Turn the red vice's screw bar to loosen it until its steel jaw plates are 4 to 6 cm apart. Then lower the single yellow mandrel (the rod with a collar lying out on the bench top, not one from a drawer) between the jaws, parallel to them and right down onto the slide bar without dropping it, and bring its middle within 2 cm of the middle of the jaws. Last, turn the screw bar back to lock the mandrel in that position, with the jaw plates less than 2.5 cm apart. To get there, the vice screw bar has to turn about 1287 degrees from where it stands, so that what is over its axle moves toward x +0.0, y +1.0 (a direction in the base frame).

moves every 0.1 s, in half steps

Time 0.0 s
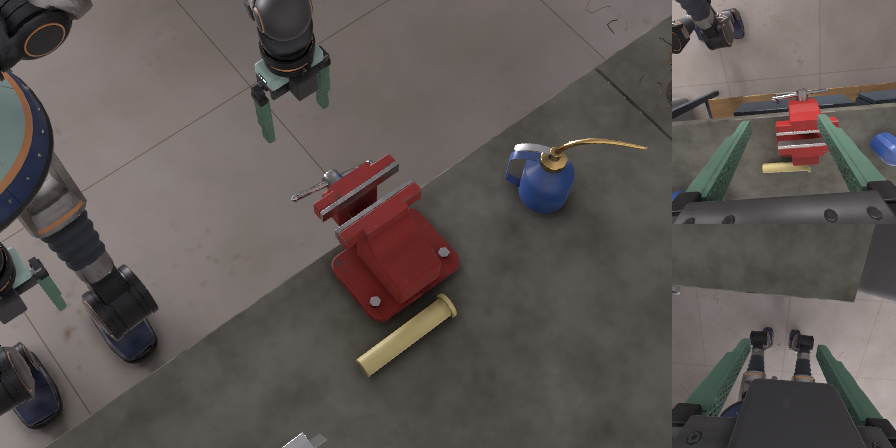C564 R393792361499600500420499440080e326741339 L475796438499600500580500560080e443744501

hold
R500506500 L500504500
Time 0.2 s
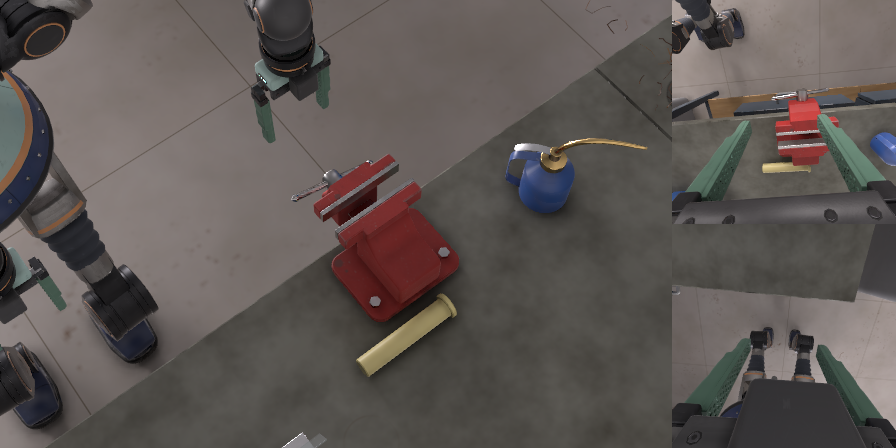C564 R393792361499600500420499440080e326741339 L475796438499600500580500560080e443744501

R500518500e500518500 L500518500e500518500
R500534500e500534500 L500536500e500536500
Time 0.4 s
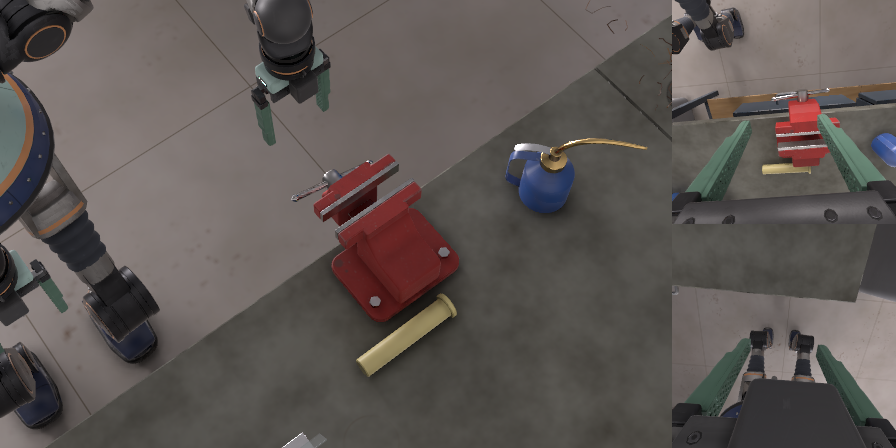C564 R393795361499600500420499440080e326743339 L475799438499600500580500560080e443745501

R500546500e500544500 L500548500e500546500
R500552500e500548498 L500552500e502548502
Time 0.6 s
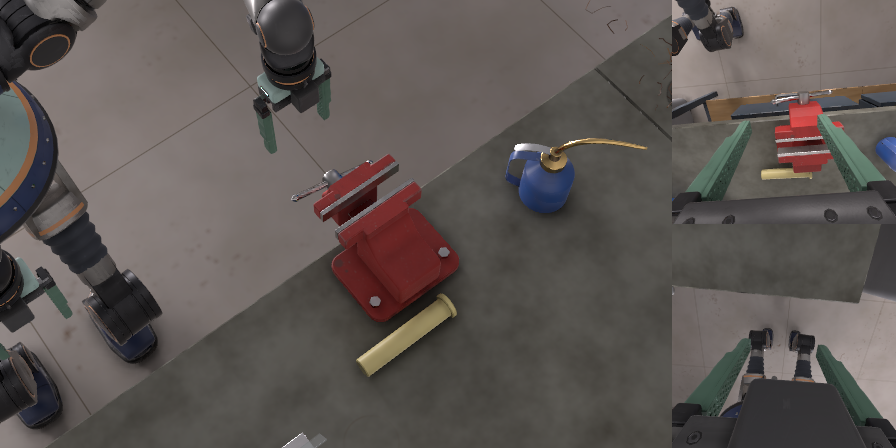C564 R393798361499600500420499440080e326748339 L475803438499600501580500560080e443750501

R500548500e500546498 L500548500e502546502
R500540500e500540500 L500540500e500540500
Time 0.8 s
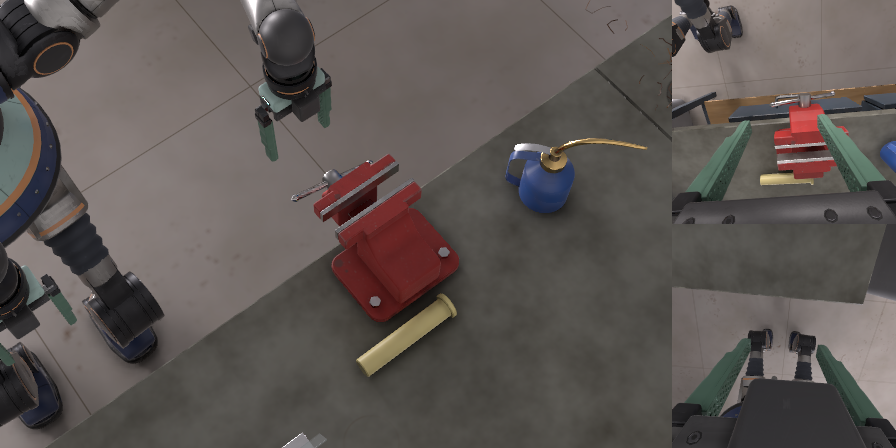C564 R393805361499600500420499440080e326753339 L475810438499600501580500560080e443755501

R500540500e500540500 L500538500e500538500
R500536500e500538500 L500536500e500538500
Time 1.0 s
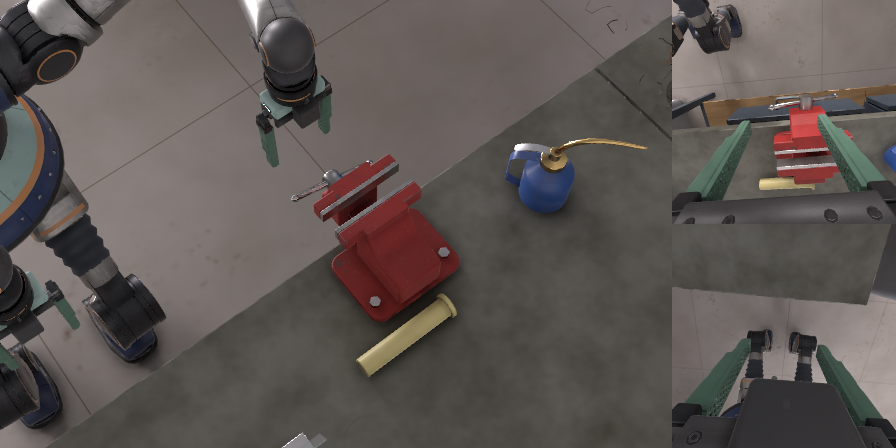C564 R393809361499600500420499440080e326757339 L475814438499600501580500560080e443759501

R500524500e499532504 L500526500e498532498
R500510500
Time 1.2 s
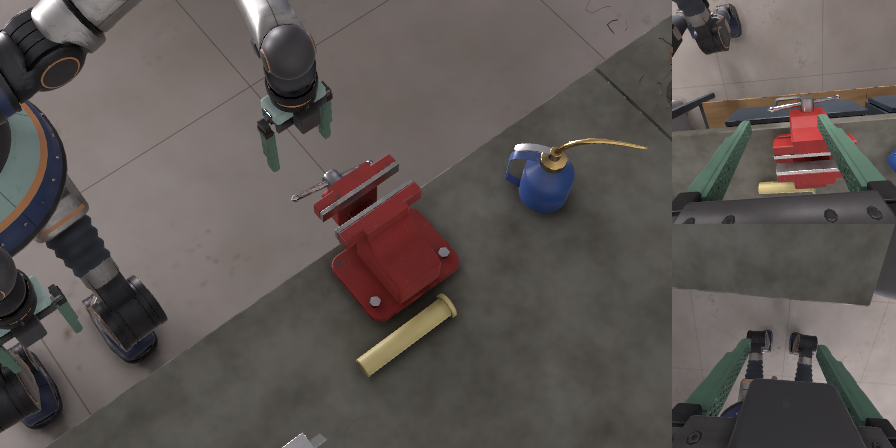C564 R393812361499600500420499440080e326761339 L475817438499600501580500560080e443763501

hold
hold
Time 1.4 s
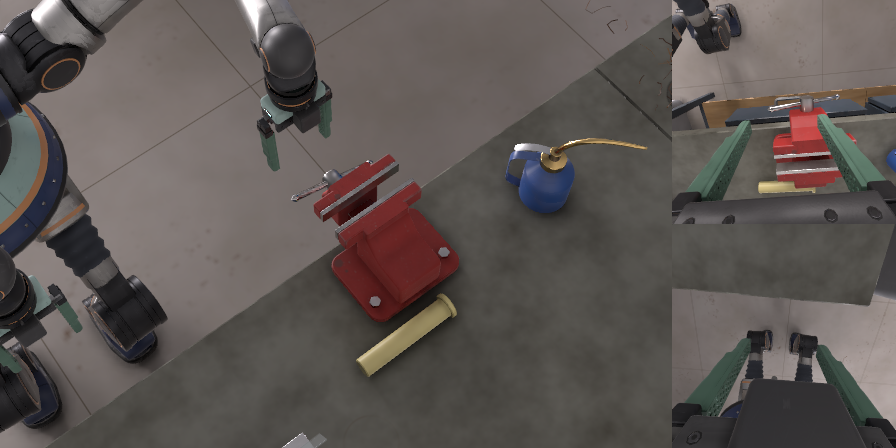C564 R393811361499600500420500440080e326761340 L475816438500600500580500560080e443763501

hold
hold
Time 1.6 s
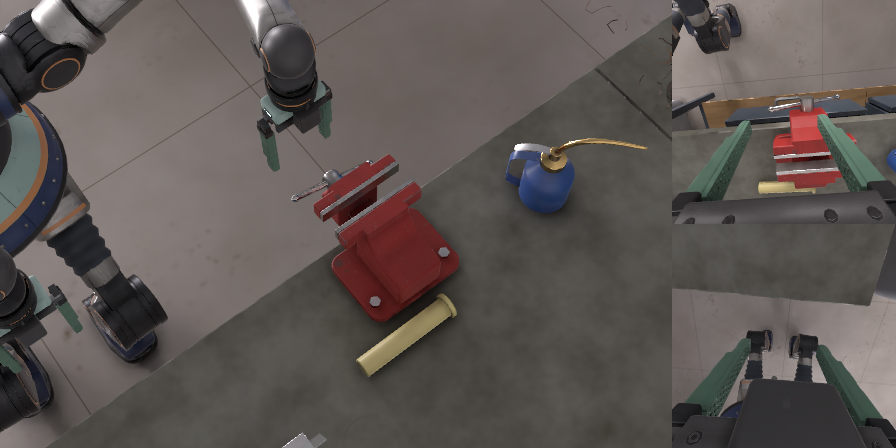C564 R393811361499600500420499440080e326761339 L475816438499600500580500560080e443763501

L502504514495510495500
L502508527490518488500
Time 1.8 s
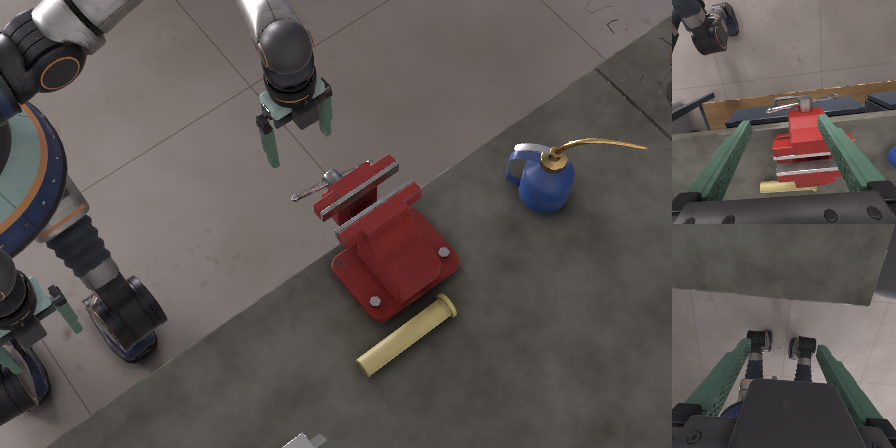C564 R393812360499600500420499440080e326761339 L475817440502600498583500556080e442766503

L502508525492518489500e504586539
L500506516495512493500e509580518
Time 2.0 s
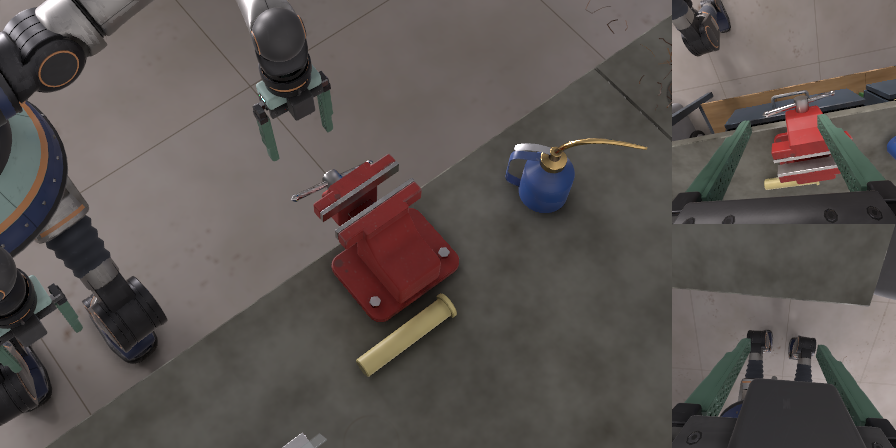C564 R393811361499600500420499440080e326761339 L475817442506600494586498551080e443776507

L499504508497510493500e509568507
L499502504497512491500e496522512
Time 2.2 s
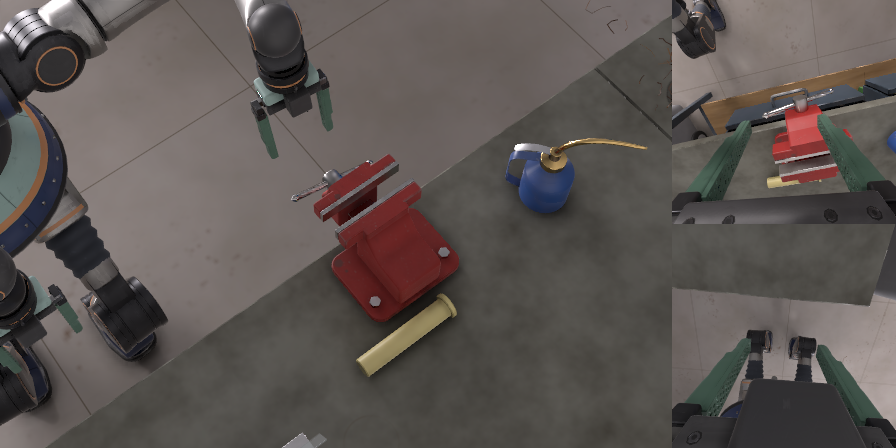C564 R393811361499600500420499440080e326761339 L475818443508599493587497549080e444784508

L500502510497510493500e480482523
L501504520493510493500e461462541
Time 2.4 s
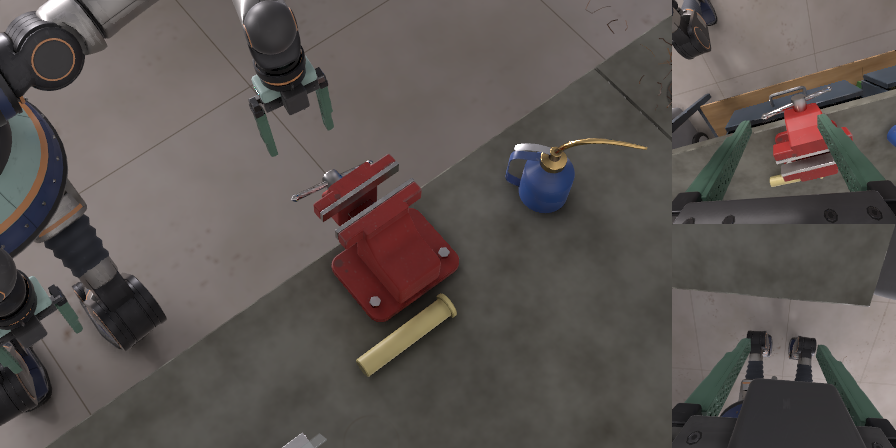C564 R393812360499600500420499440080e326761339 L475818444511599491589495544080e442782510

L502510529489518490500
L501512535486524486500
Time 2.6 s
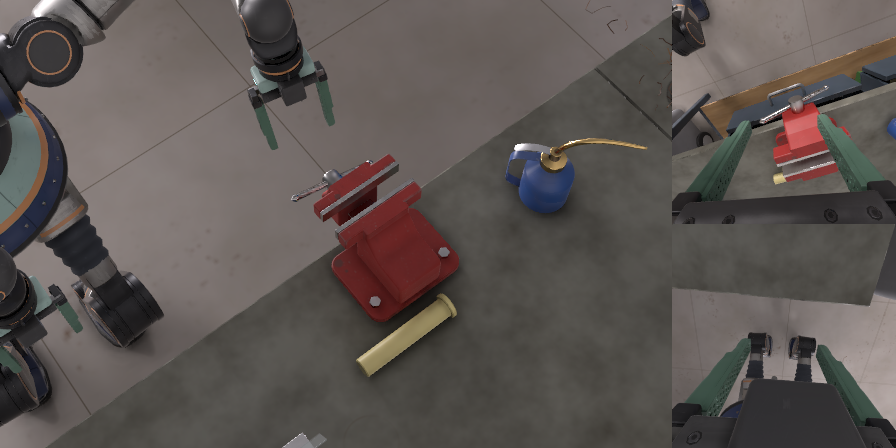C564 R393811361499600500420499440080e326761339 L476819447514598485592492537080e436777516

L499512536484528483500
L499510534484528483500
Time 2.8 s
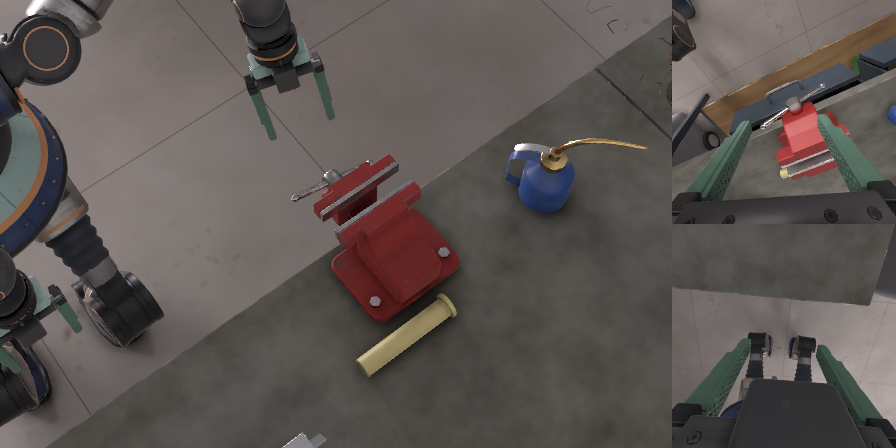C564 R393811361499600500420499440080e326761339 L475820450518596479595489530080e427772523

L499512534486526484500
L499514532486528484500
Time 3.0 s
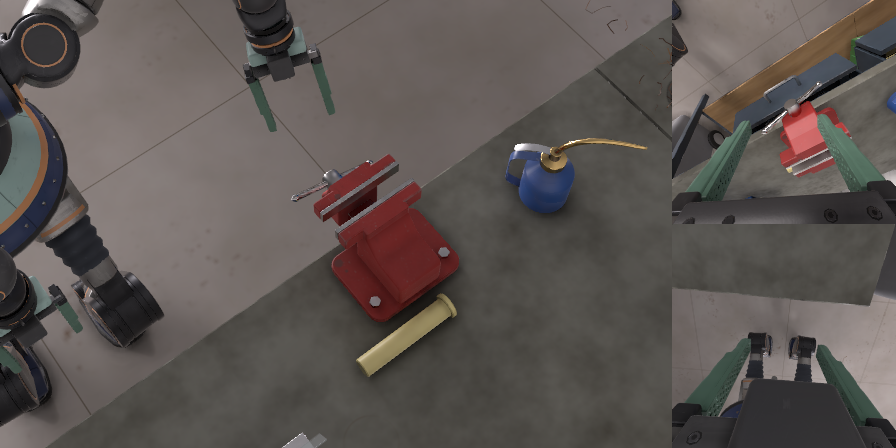C564 R393811361499600500420499440080e326761339 L475822455522593471597483519080e420771528

L498516528486528484500
L500518526485528481500
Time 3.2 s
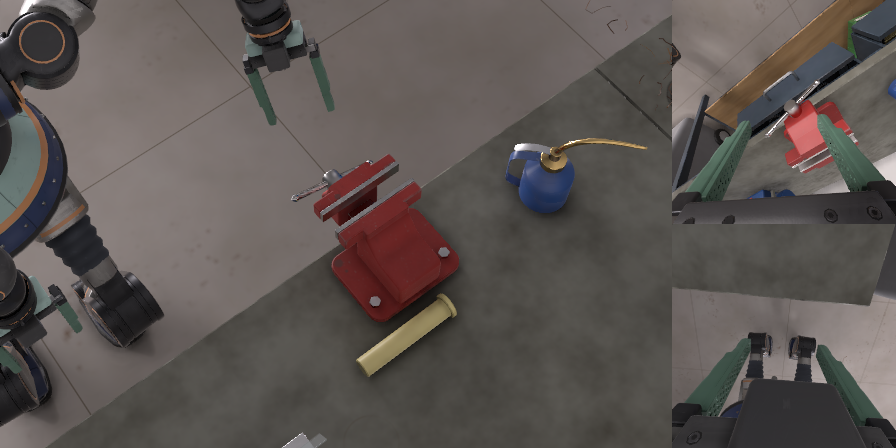C564 R393811361499600500420499440080e326761339 L475823457524591465597479512080e413773531

L499522522485528481500
L499526518487528482500
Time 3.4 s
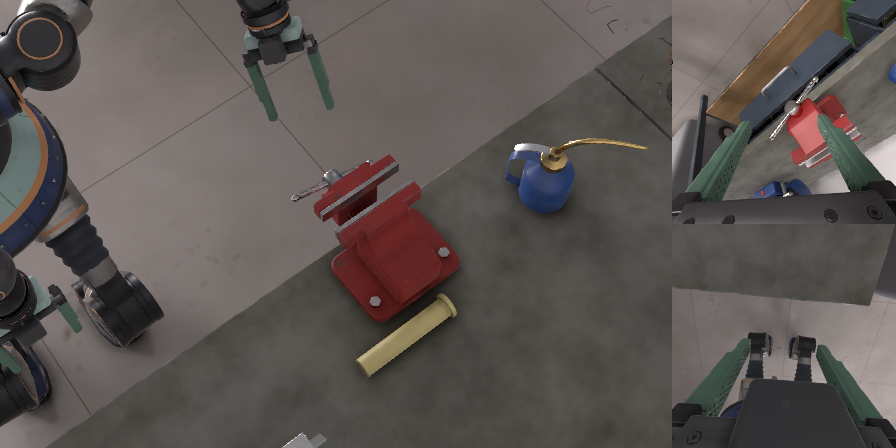C564 R393811361499600500420499440080e326761339 L475826460526586455596472501080e407776534

L500530514486528484500
L500532512486528484500
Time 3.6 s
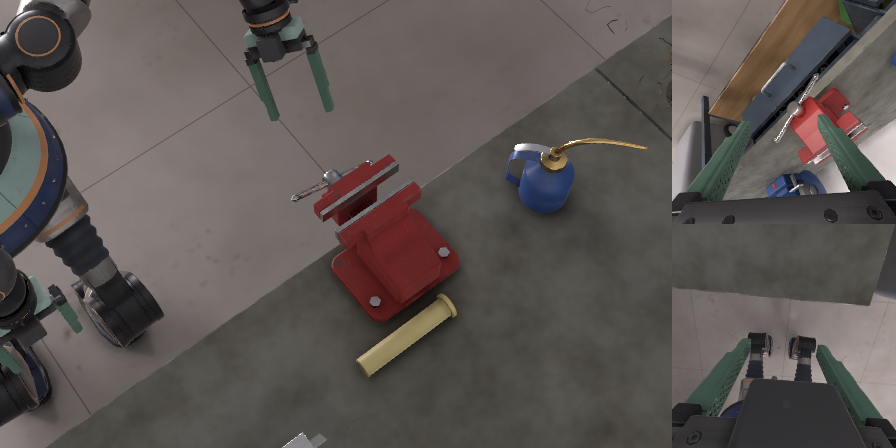C564 R393811361499600500420499440080e326761339 L475829461526581448594466493080e404780536

L500532510487528482500
L501534506487528482500
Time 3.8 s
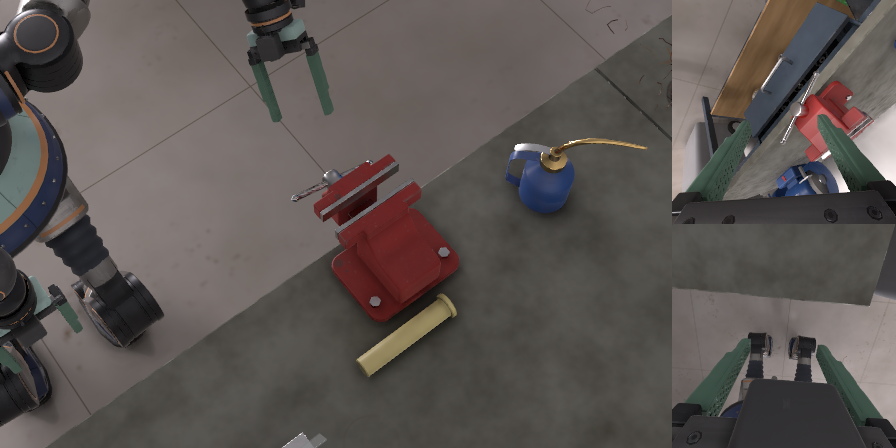C564 R393811361499600500420499440080e326761339 L475833462525577441590459485080e401785538

L502536502486528484500
L502534498486528484500
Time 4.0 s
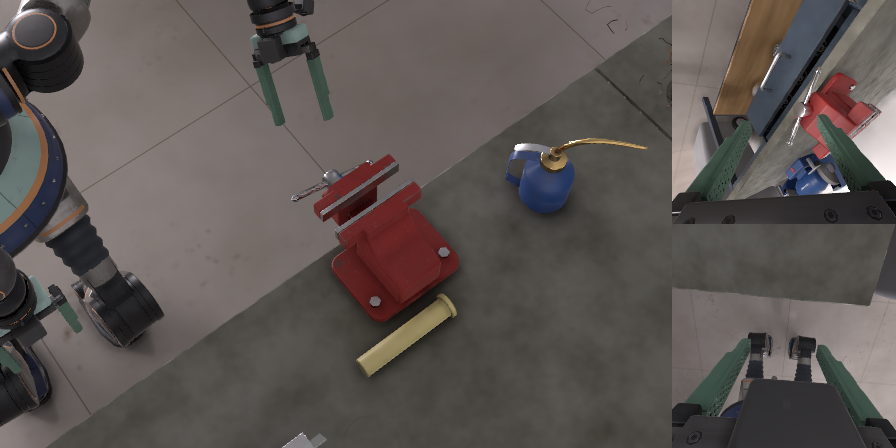C564 R393811361499600500420499440080e326761339 L475837462523572434585452478080e400790538

L503534494487528482500
L503534490487528482500
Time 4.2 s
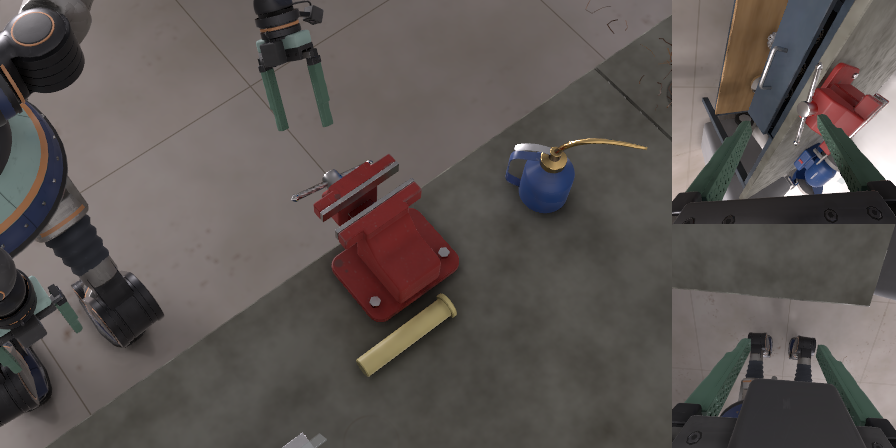C564 R393811361499600500420499440080e326761339 L475840462521568430581447474080e400796538

L504532486486526484500
L504526488490522486500
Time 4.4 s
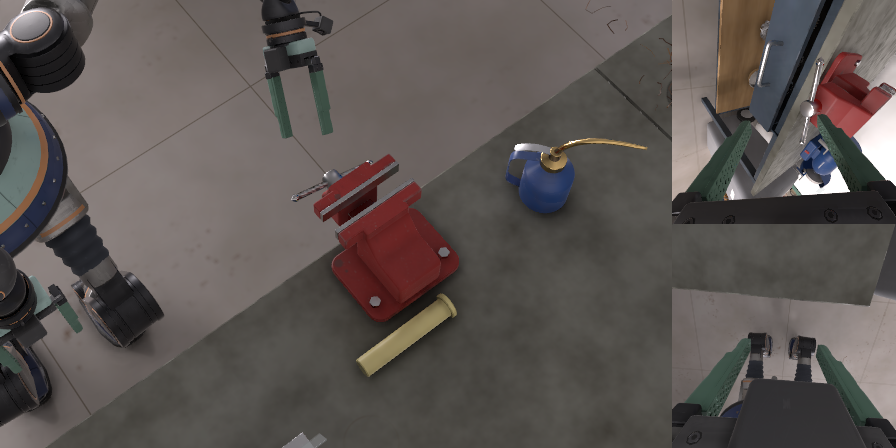C564 R393811361499600500420499440080e326761339 L476844460517562423573440468080e401801538

L503514494495512491500
hold
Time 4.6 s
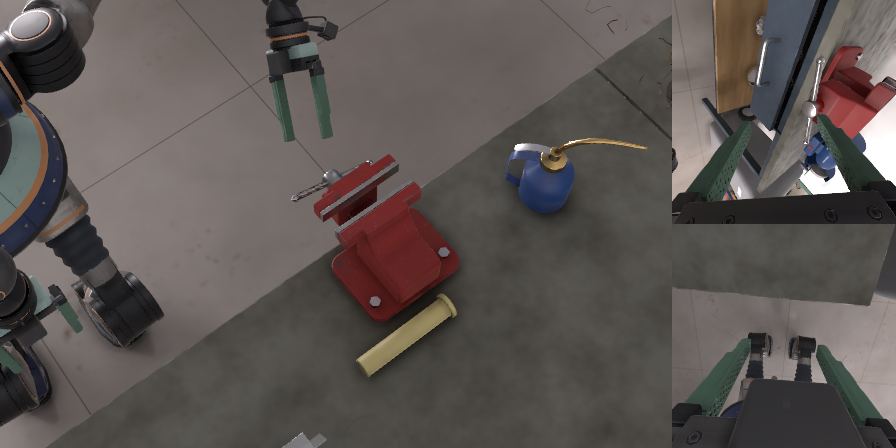C564 R393811361499600500420499440080e326761339 L476845460516560422570437466080e402804537

hold
L512506486500498502500
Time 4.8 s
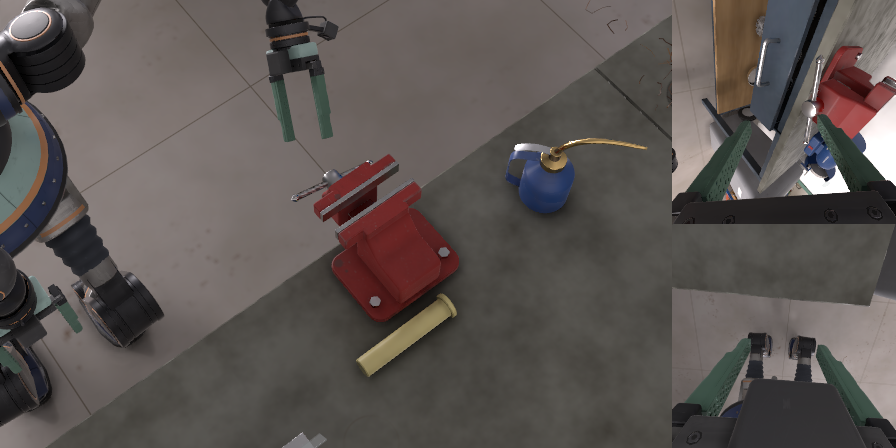C564 R393811361499600500420499440080e326761339 L476845459516560422570437466080e402804537

L527512470
L540516464500500502500
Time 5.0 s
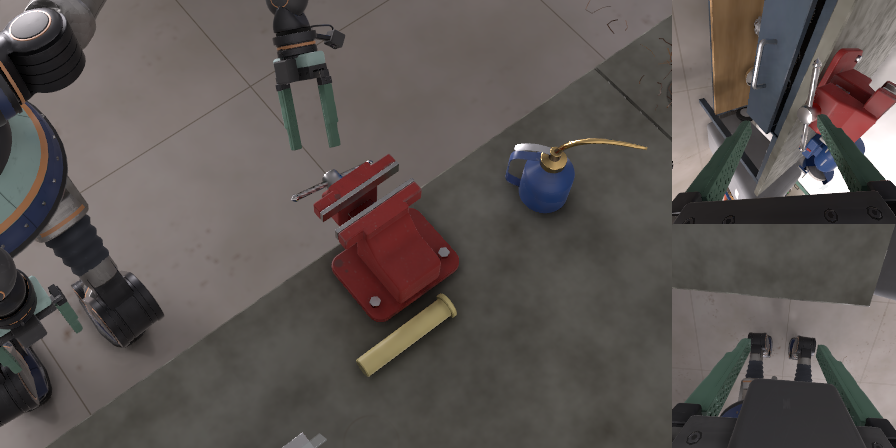C564 R393811361499600500420499440080e326761339 L480847455516560422571438467080e406804536

L544516462
L541522472
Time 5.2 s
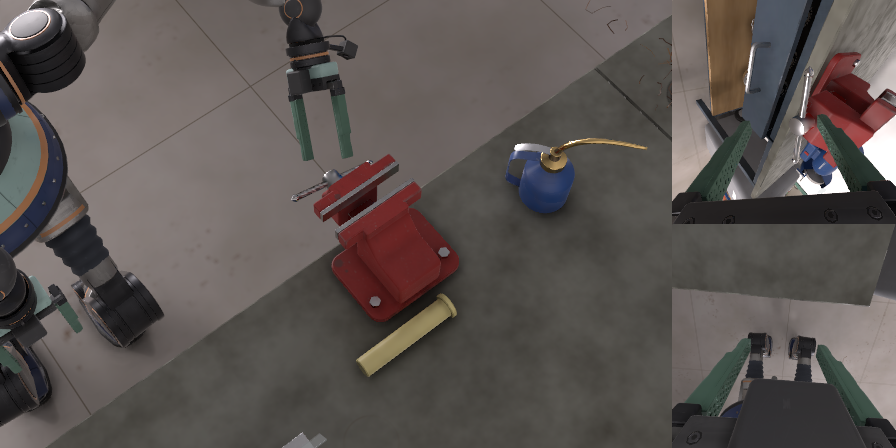C564 R393811361499600500420499440080e326761340 L485849451515560422571438467080e412804534

L532530487
L523540497
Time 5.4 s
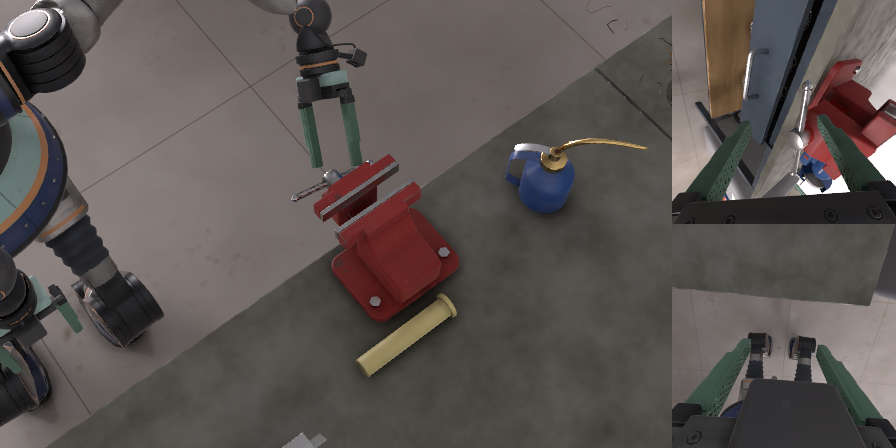C564 R393811361499600500420499440080e326761340 L487851451515560422571438467080e416804532

L512550502
L496562497
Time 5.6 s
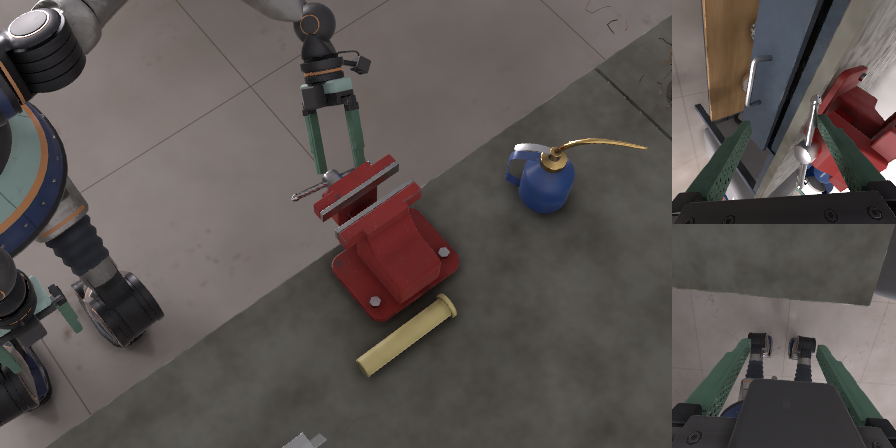C564 R393811361499600500420499440080e326761340 L489857450516559421571437467080e418806531

L479574489
L453578475
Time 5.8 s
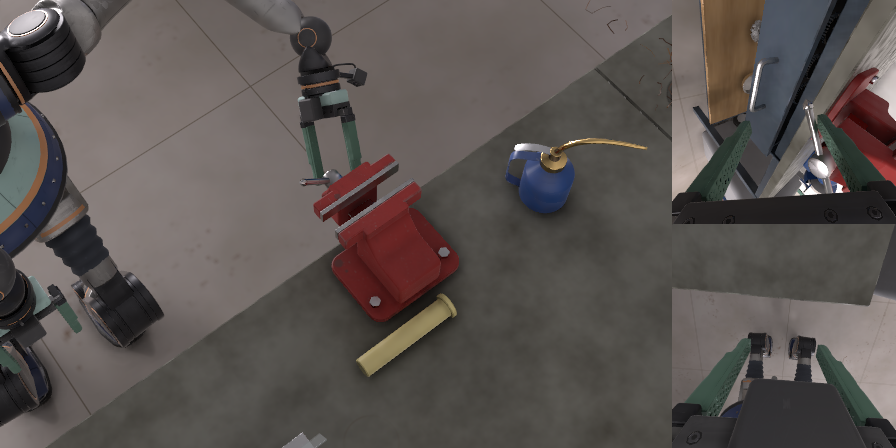C564 R393811361499600500420500440080e326761339 L488862449517558421570436468080e418808530

L427570459
L409534448
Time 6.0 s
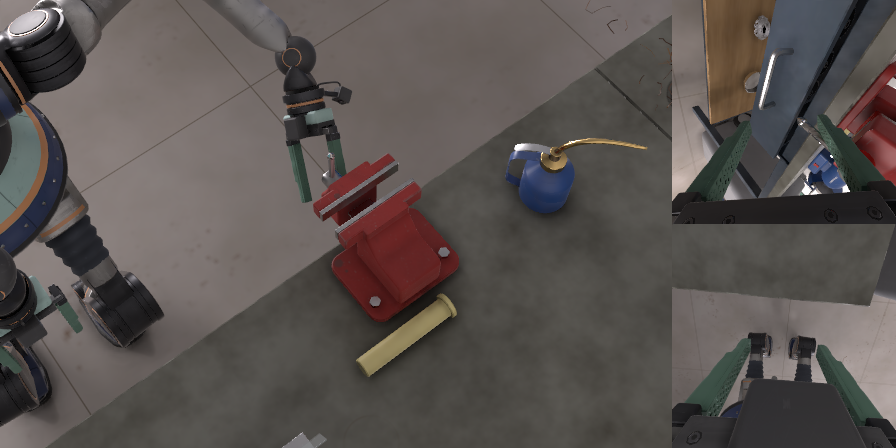C564 R393812361499600500420499440080e326761339 L479870443518559421571437469080e416810530

L405490443
L422442452
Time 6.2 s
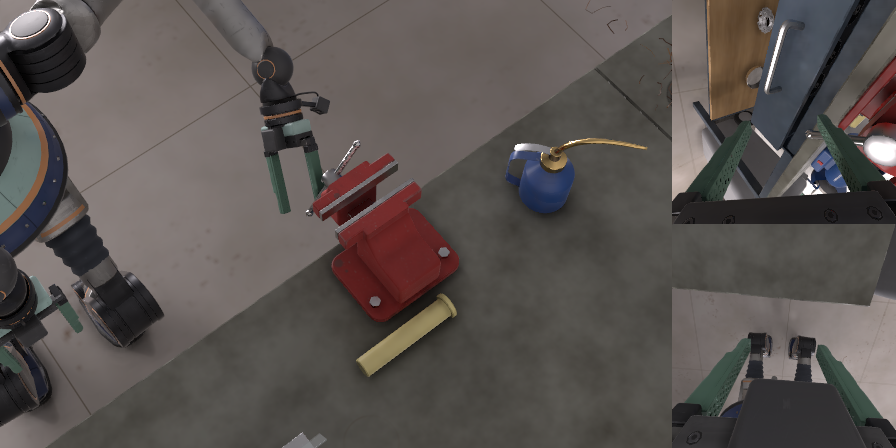C564 R393812361499600500420499440080e326761340 L471867438518559422572437469080e414806532

L441412463
L476392484
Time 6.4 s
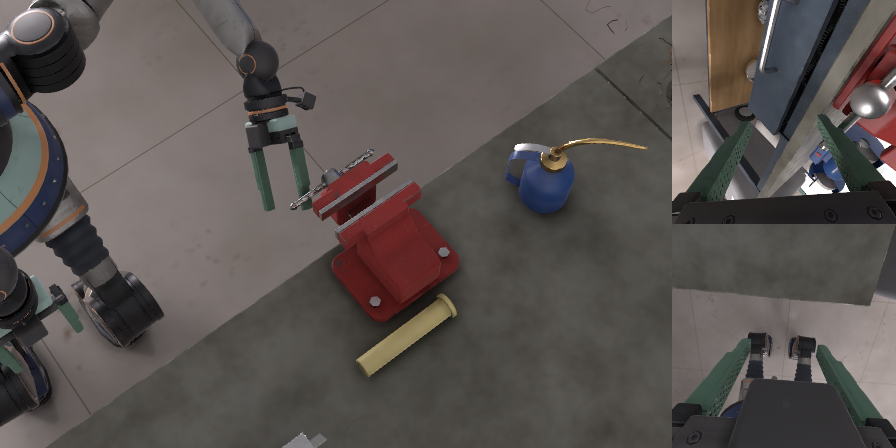C564 R393811361499600500420499440080e326761340 L467858436517560422572439468079e413799534

L509390505
L546410531
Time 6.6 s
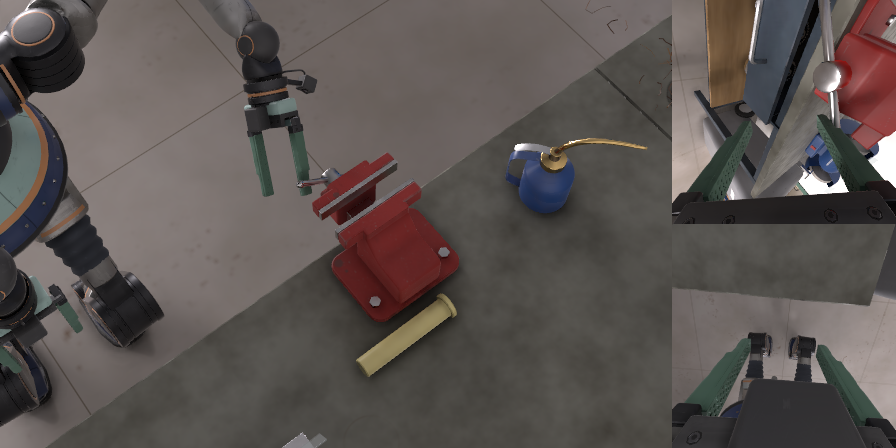C564 R393811361499600500420499440080e326761340 L469848438515561422572440467078e411797535

L571436549
L590476562
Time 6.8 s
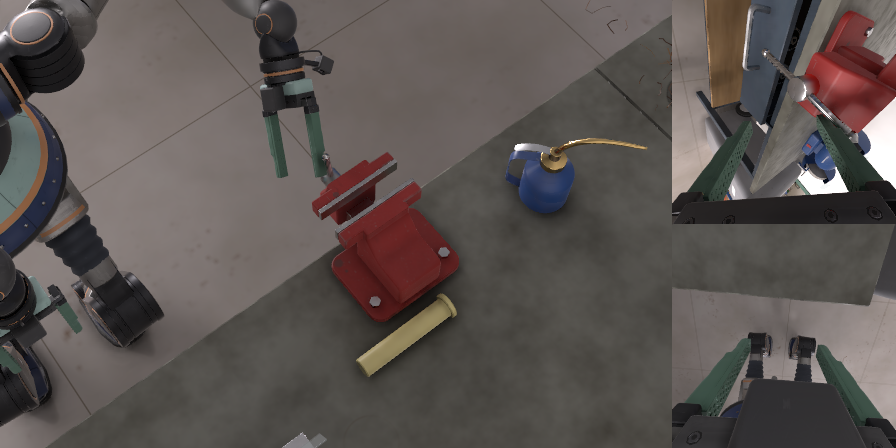C564 R393811360499600500420499440080e326761340 L476843444514561422572440465078e411798535

L592516562
L577556550
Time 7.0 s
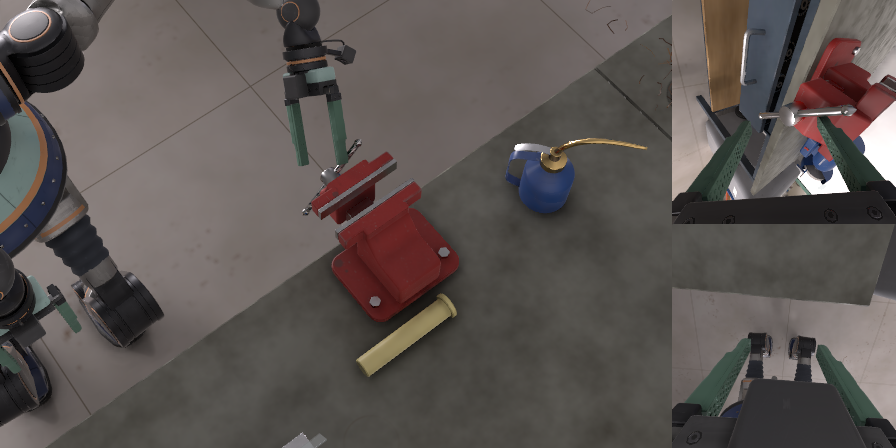C564 R393811360499600500420500440080e326761340 L484846449514560421571438465080e414800533

L555592539
L514610516
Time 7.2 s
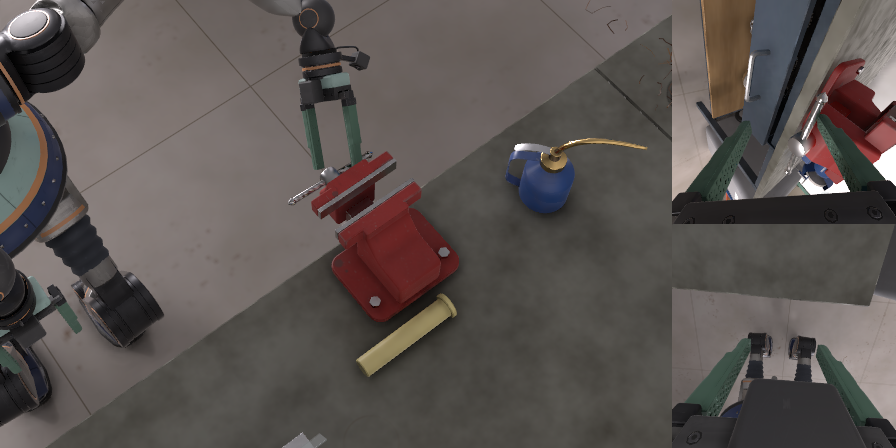C564 R393811360499600500420500440080e326761339 L488853451514559421570438466080e417803531

L481608495
L446586472
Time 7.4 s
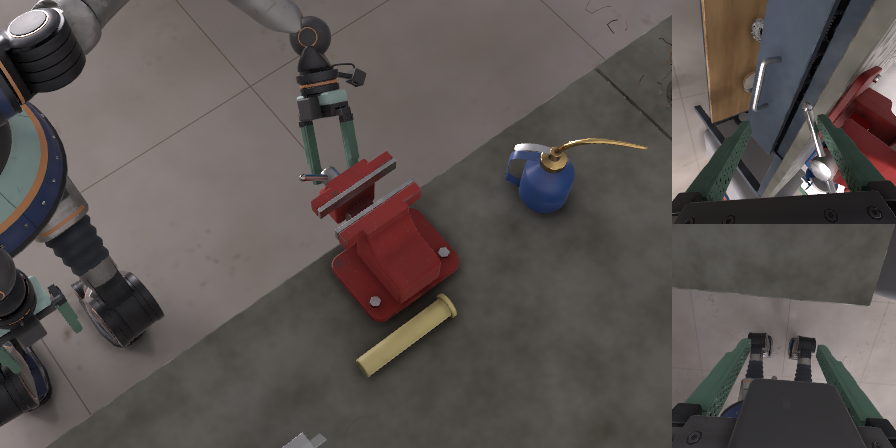C564 R393811361499600500420500440080e326761339 L486865449516558420570436468080e418807530

L418564455
L405520447e488468512
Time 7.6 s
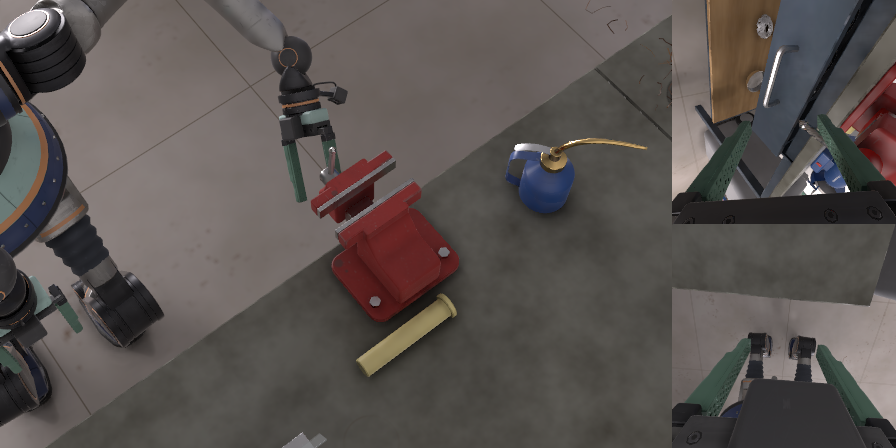C564 R393812361499600500420499440080e326761339 L477870444518559421571437469080e416807531

L407474446
L428432455
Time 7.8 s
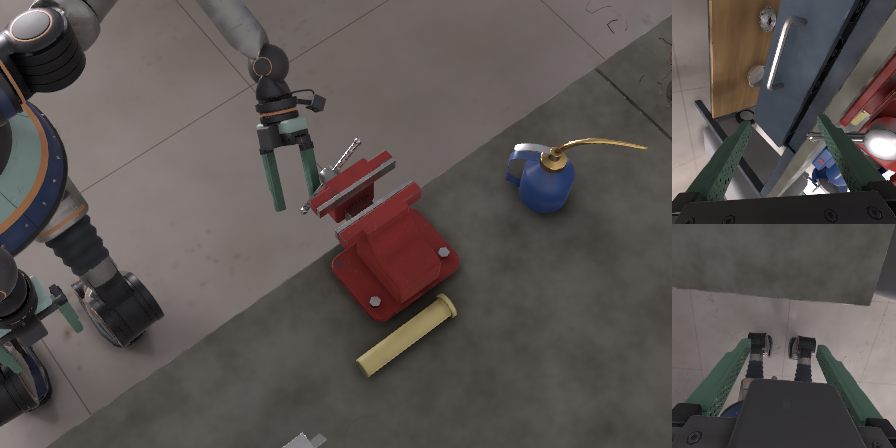C564 R393812361499600500420499440080e326761339 L471868440518560422571437469080e414802533

L450406468
L485392492
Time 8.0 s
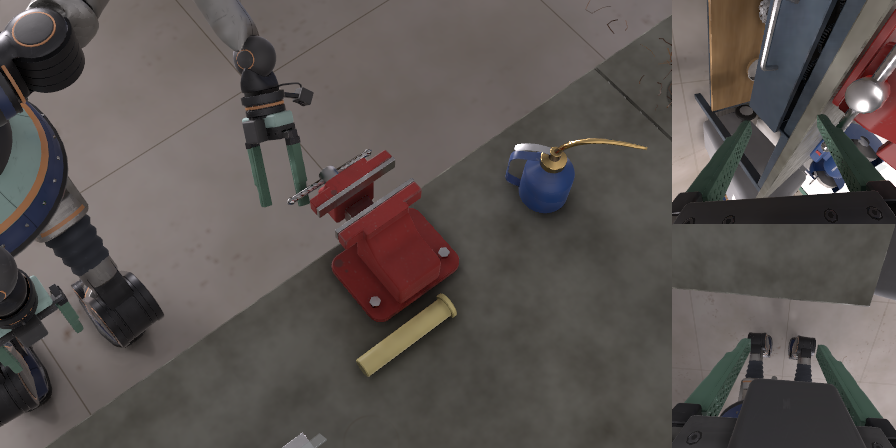C564 R393812361499600500420499440080e326761339 L466856437516560422572439468079e413795534

L518394513
L555418537
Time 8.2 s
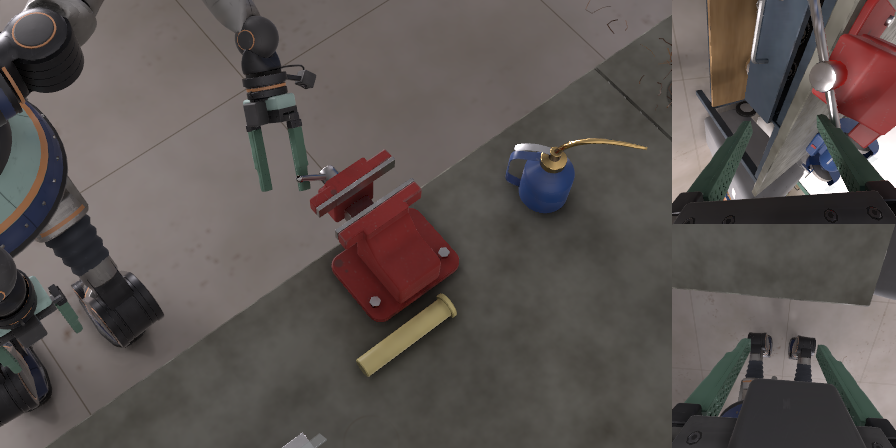C564 R393812361499600500420499440080e326761339 L468847440515561422572440466078e410793535

L579444554
L592486562
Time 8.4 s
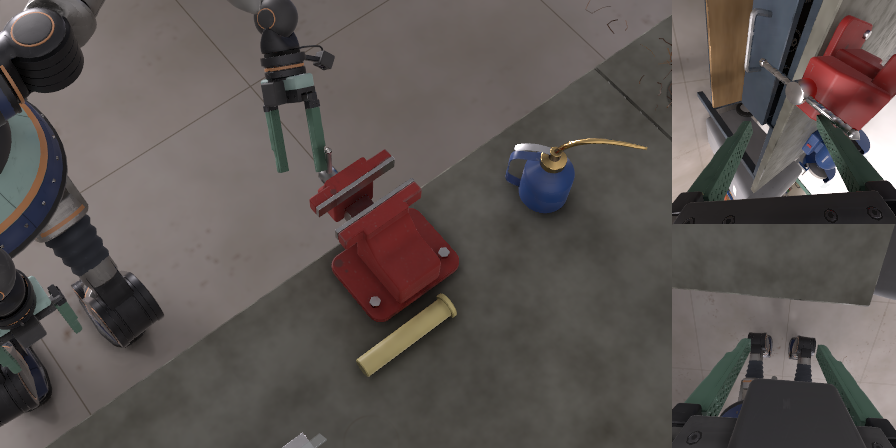C564 R393811361499600500420499440080e326761339 L476843446514561422572440465078e411795535

L590526560
L572566547
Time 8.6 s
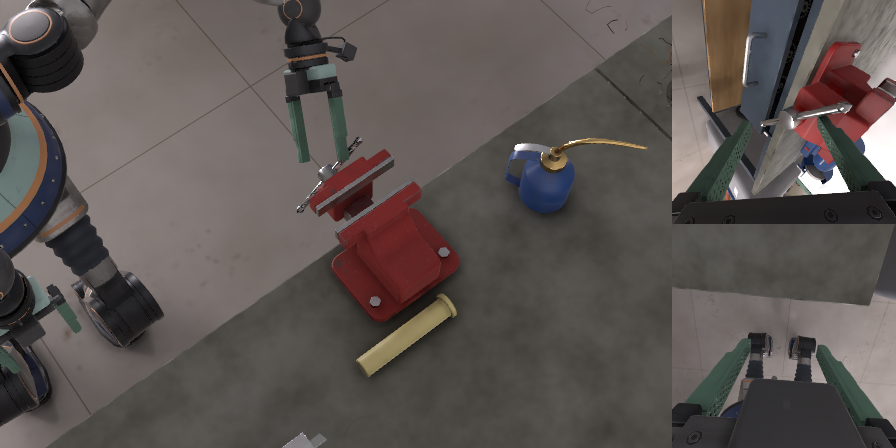C564 R393811360499600500420500440080e326761339 L484847451514560421570438465080e414798533

L545600535
L504612511
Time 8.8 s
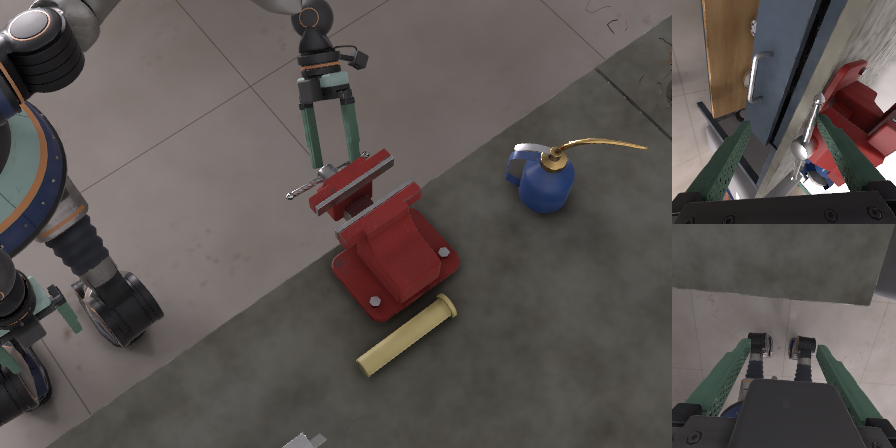C564 R393811360499600500420500440080e326761339 L487858452514559420570437466080e417801532

L472606488
L438580466
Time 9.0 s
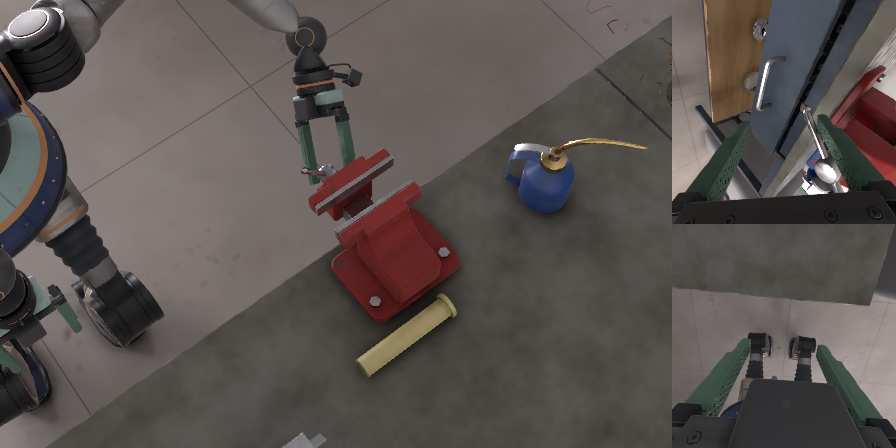C564 R393811361499600500420499440080e326761339 L484866450516558420570436468080e417805531

L414552451e491482509
L405506445e490458513
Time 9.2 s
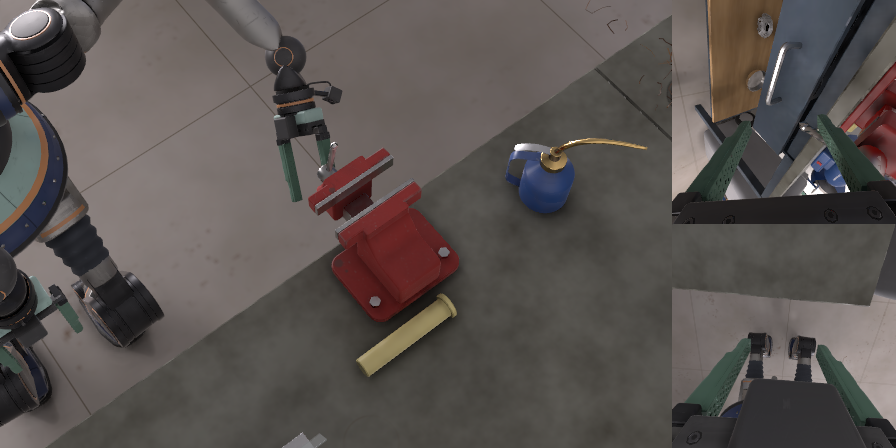C564 R393812361499600500420499440080e326761339 L475870444517559421571437469080e415804532

L411464448
L439424462
